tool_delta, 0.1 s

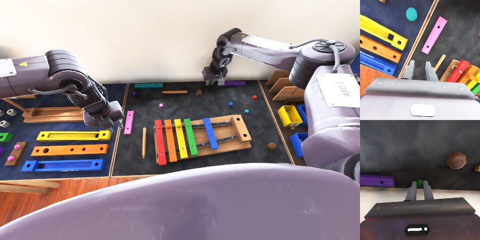R 167 586 574, -5 97 24, -98 0 -20, 17. L -253 502 250, 0 100 0, 91 0 41, 30. Base. Camera 1364, 0 87 49, 100 0 0

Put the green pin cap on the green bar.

R501505472500500499483 L500500500 B500500500
